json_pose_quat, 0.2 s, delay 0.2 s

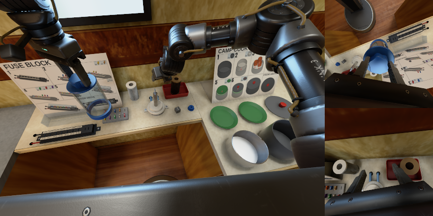R 634 -38 158, 56 17 -81, 29 -96 0, 74. L 436 227 337, 0 0 -100, 47 88 0, 51. Base. Head -5 54. Camera 124 -5 593, 58 -5 -81, -8 -100 0
{"right": {"position": [0.634, -0.038, 0.158], "rotation": [0.046, -0.941, -0.137, -0.307], "gripper": 0.074}, "left": {"position": [0.436, 0.227, 0.337], "rotation": [0.001, -0.244, -0.970, -0.002], "gripper": 0.051}, "base": [0.000, 0.000, 0.000], "head": [-0.080, 0.949]}

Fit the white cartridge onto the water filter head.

{"right": {"position": [0.616, 0.063, 0.149], "rotation": [0.064, -0.928, -0.182, -0.320]}, "left": {"position": [0.435, 0.226, 0.338], "gripper": 0.039}, "base": [0.000, 0.000, -0.001]}
